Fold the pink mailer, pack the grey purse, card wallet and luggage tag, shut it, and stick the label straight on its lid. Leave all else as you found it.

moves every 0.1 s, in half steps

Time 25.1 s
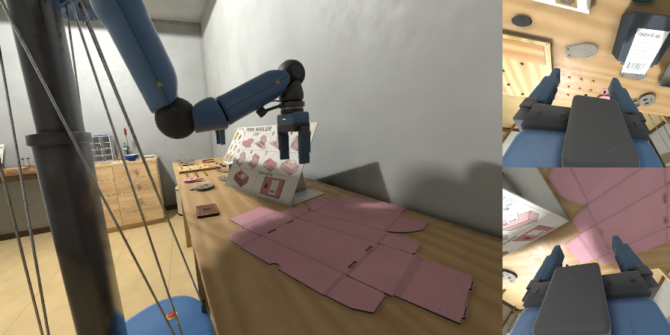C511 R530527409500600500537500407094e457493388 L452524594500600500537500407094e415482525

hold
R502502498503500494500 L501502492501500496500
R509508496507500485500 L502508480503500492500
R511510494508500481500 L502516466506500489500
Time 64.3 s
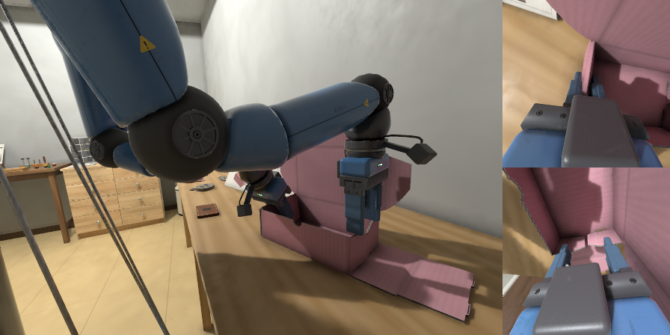C511 R551551350501600500574499567064e484502308 L520561391544581538568498426019e417508386

L501510504
L502518502
L502524500
L502532500
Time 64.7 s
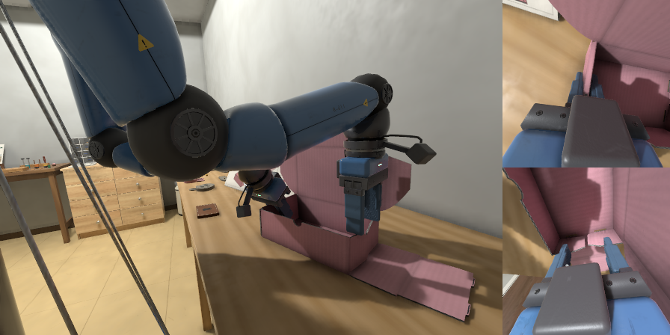C511 R551551350501600500574499567064e484502309 L520561391544581539568499426015e417508386

L504540501500500502506
L504540501500500502500
hold
hold
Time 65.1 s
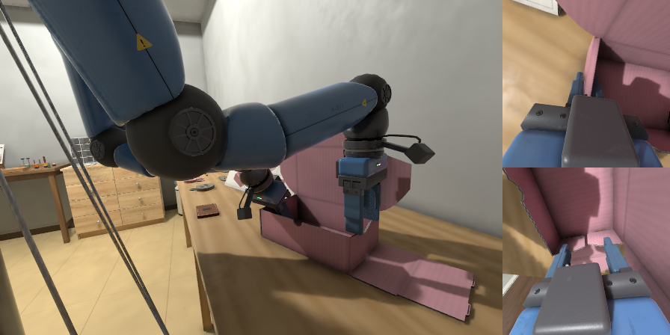C511 R551551350501600500574499567064e484502309 L519563391542582538568500427015e418508386

L506530503
hold
hold
hold
L506518501505502497510
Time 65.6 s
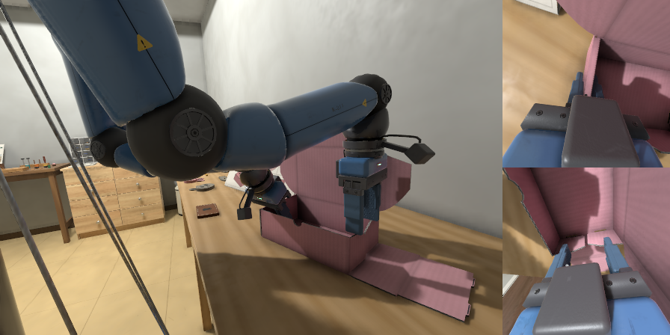C511 R551551350501600500574499567064e484502309 L519563391542582538568499427014e418508386

L506506501505502497506
L506494501
L508482501505502497497
L506484501
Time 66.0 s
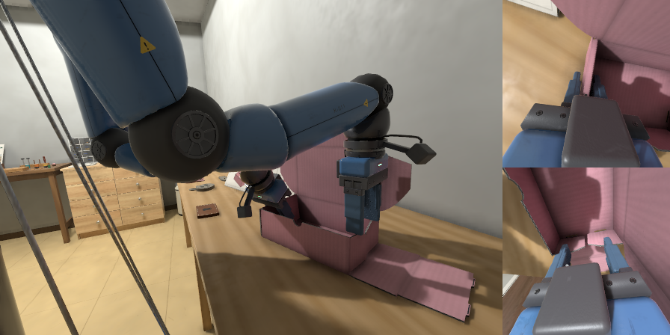C511 R551551350501600500574500567064e484502308 L520562391542582539568500426024e418508386

L504494501503500496487
hold
hold
hold
hold
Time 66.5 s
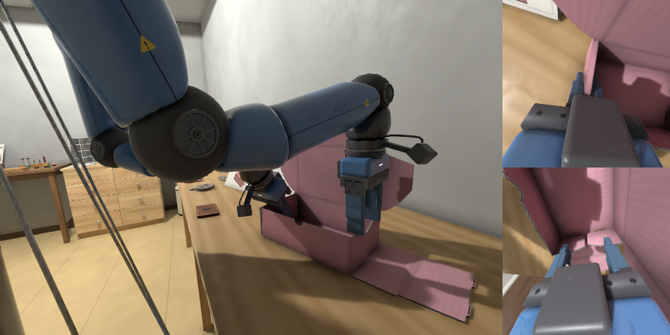C511 R552551350501600500574499567064e484502308 L520561391543581539568500426014e417508386

L502508500
L502516500
L502520500
L502522500
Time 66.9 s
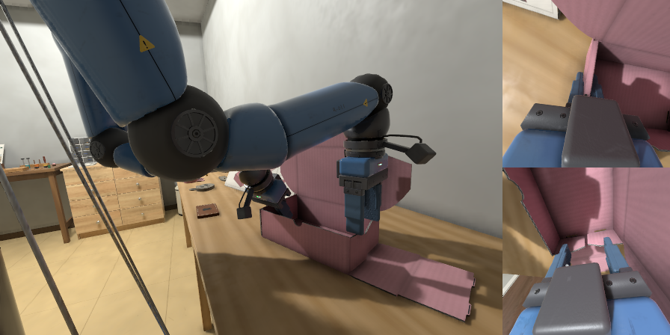C511 R551551350501600500574499567064e484502309 L520562391544581540568499426014e417508386

L502528500
L502532500
L504534501
L504536501
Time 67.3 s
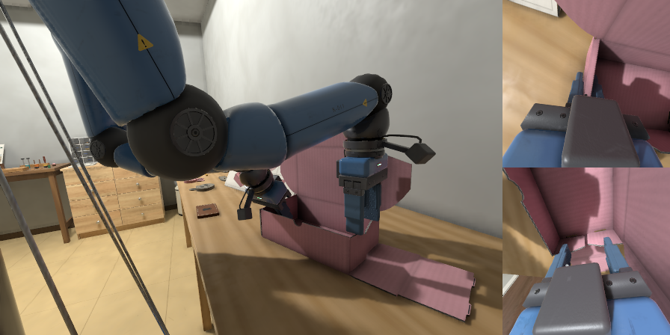C511 R551551350501600500574499567064e484502309 L520563391543582539568499427014e418508386

L504536501
hold
hold
L504520503505500497503
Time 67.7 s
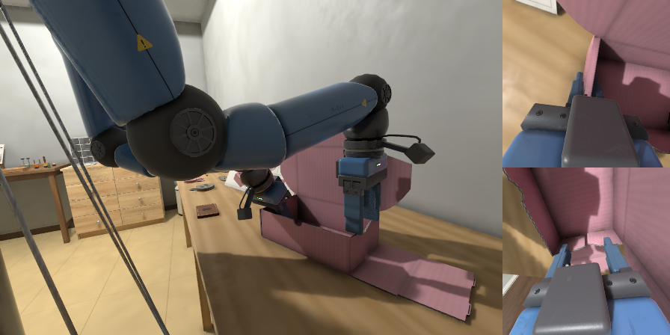C511 R551551350501600500574499567064e484502309 L519564391542582538568499427014e418508386

L504506503505500497506
L506494503
L506484501505500497492
L504486501505500497491
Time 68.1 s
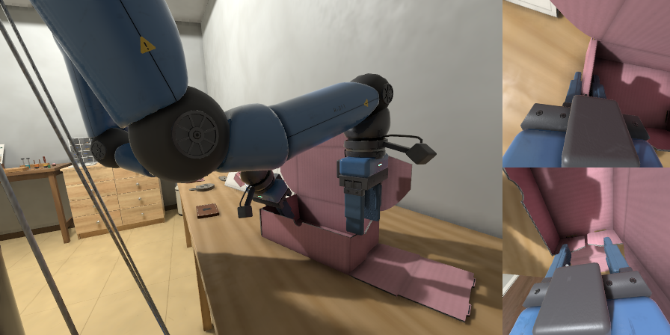C511 R551551350501600500574499567064e484502308 L520562391542582538568499427020e418508386

hold
hold
hold
hold
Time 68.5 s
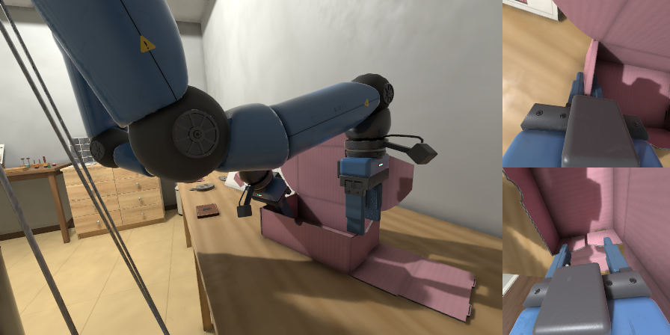C511 R552551350501600500574499567064e484502308 L520561391543581540568500426014e417508386

hold
hold
L502502500
L502508500
L502516500
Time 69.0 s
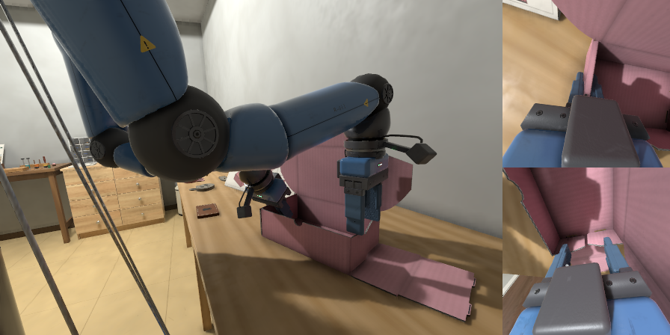C511 R551551350501600500574499567064e484502309 L520561391543581540568500427013e417508386

L502520500
L502524500
L502530500
L502534500
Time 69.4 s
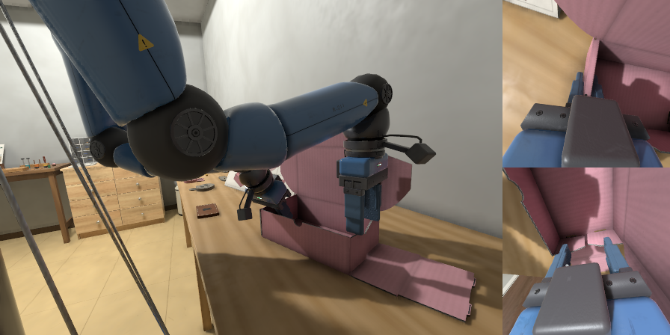C511 R551551350501600500574499567064e484502309 L520563391543581540568499427014e418508386

L502536500
L504540501
hold
L504536503502502498508
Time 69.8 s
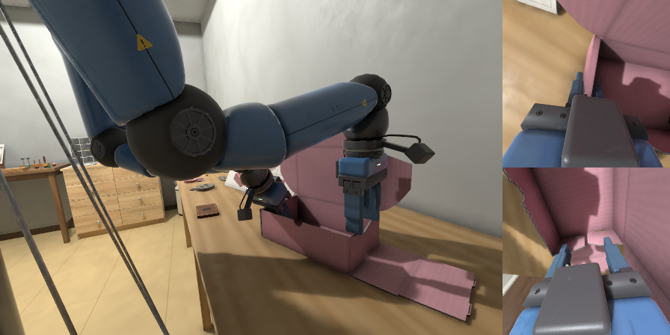C511 R551551350501600500574499567064e484502309 L519564391542582538568499427014e418508386

hold
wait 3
L504534503507500497500
hold
hold
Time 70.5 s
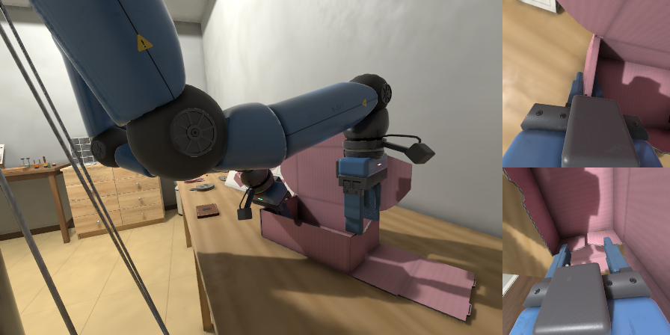C511 R551551350501600500574499567064e484502309 L519564391541583537568499426014e418508386

R506492491 L506526503
R511472484502502502492 L506518503
R520472481502514500500 L503510505
R522484482504526501484 L503504505
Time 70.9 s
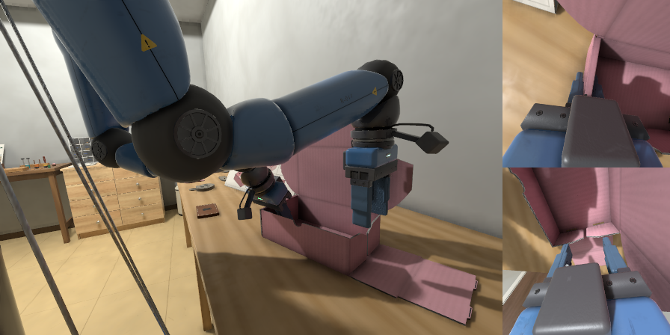C511 R554546347501600501579499562053e485502308 L520564390542583537567500426014e418508386

R522494480504534501500 L503504505
R522500480504536499492
R522504480504536499500
R522504480504536499493 L502506502
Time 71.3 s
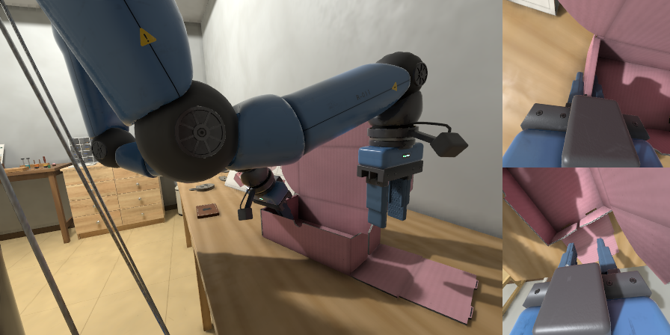C511 R558546342502600504593497538034e487501306 L520563391542582538567500426014e418508386

R522504480504536499500
R524504478504536499492
R524502478504536499500
R522502480504536499492
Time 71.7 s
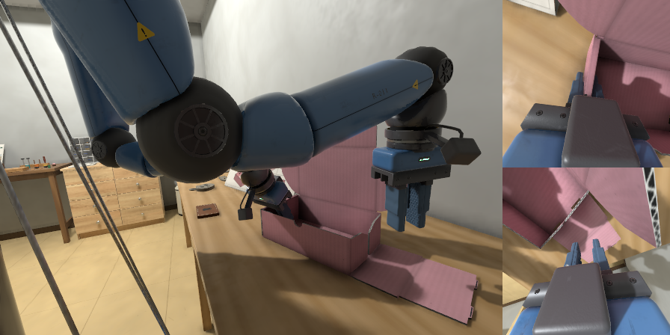C511 R563546338504600507599495511019e488501304 L520563391542582538567500426014e418508386

R522504480504536499500
R524504478504534499492
R524504478504534499500
R524506480504536499491
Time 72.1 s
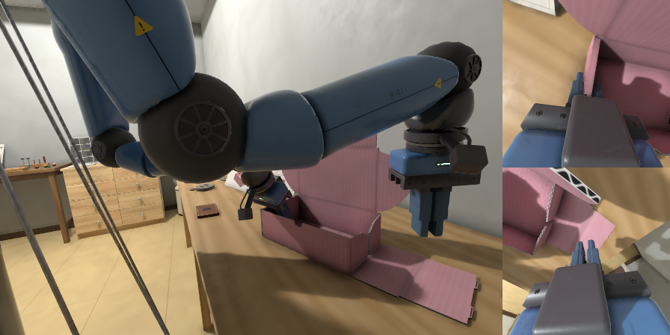C511 R568547333507599509598494483002e489501303 L520563391542582538567500426014e418508386

R522508482504536499500
R522508480502536498500
R525514476499536504500
R530520471497534508500
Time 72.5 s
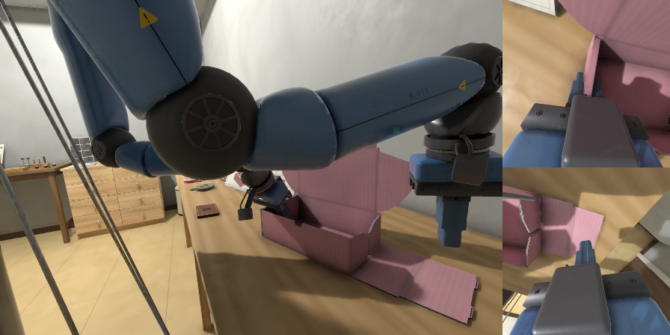C511 R573549328508599508590496457000e492500302 L520563391542582538567500426014e418508386

R532528469494534509500
R530532471492532511500
R527530473492530511500
R525526476494528509500
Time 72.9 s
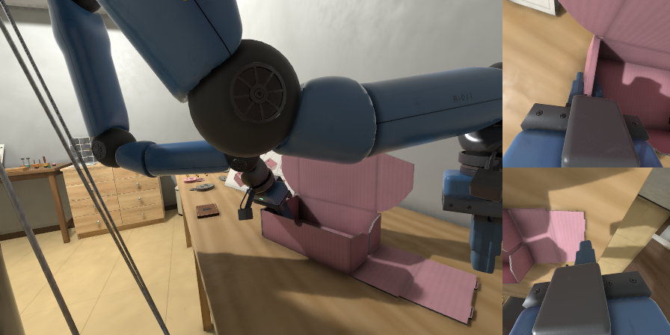C511 R580556322501600501577500436000e500496302 L520563391542582538567500426014e418508386

R515514486497516506500
R505504495
hold
hold
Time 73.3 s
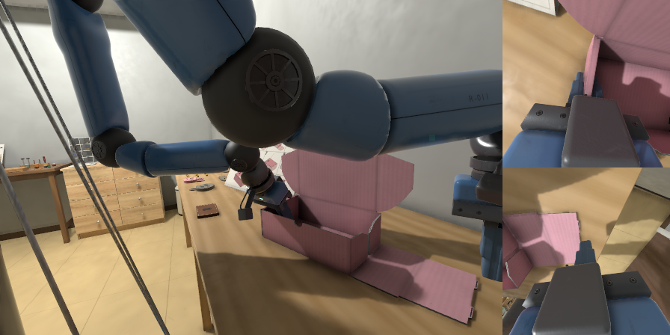C511 R581557320500600500574501433000e504494302 L520563391542582538567500426014e418508386

hold
hold
hold
R502502502
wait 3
